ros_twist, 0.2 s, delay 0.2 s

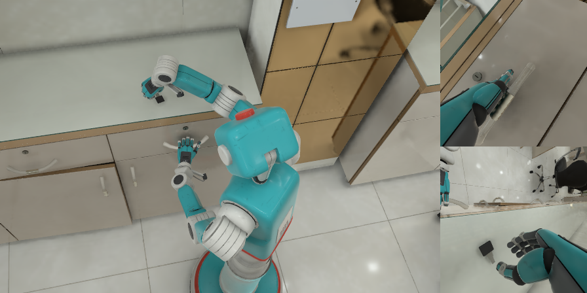R 478 -149 266, 17 -52 -83, 45 79 -41, 22, tips 10 15 82, 14 47 83, 2 47 83, -8 47 80, -18 48 72. L 360 -155 28, 38 -61 -70, -33 61 -72, 0, tips 42 -63 53, 15 -54 69, 3 -55 73, -9 -51 70, -21 -46 60. Camera -60 469 1368, 22 -45 -87, -84 -54 7

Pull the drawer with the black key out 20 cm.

right_twist: {linear: {x: 0.000, y: 0.000, z: 0.000}, angular: {x: 0.00, y: 0.00, z: 0.00}}
right_gripper: {position: 0.022}
right_thumb: {thumb_x: 0.000, thumb_y: 0.000, thumb_z: 0.000}
right_index: {index_x: 0.000, index_y: 0.000, index_z: 0.000}
right_middle: {middle_x: 0.000, middle_y: 0.000, middle_z: 0.000}
right_ring: {ring_x: 0.000, ring_y: 0.000, ring_z: 0.000}
right_little: {little_x: 0.000, little_y: 0.000, little_z: 0.000}
left_twist: {linear: {x: -0.060, y: 0.064, z: 0.001}, angular: {x: 0.00, y: 0.00, z: 0.00}}
left_gripper: {position: 0.000}
left_thumb: {thumb_x: 0.000, thumb_y: 0.000, thumb_z: 0.000}
left_index: {index_x: 0.000, index_y: 0.000, index_z: 0.000}
left_middle: {middle_x: 0.000, middle_y: 0.000, middle_z: 0.000}
left_ring: {ring_x: 0.000, ring_y: 0.000, ring_z: 0.000}
left_little: {little_x: 0.000, little_y: 0.000, little_z: 0.000}
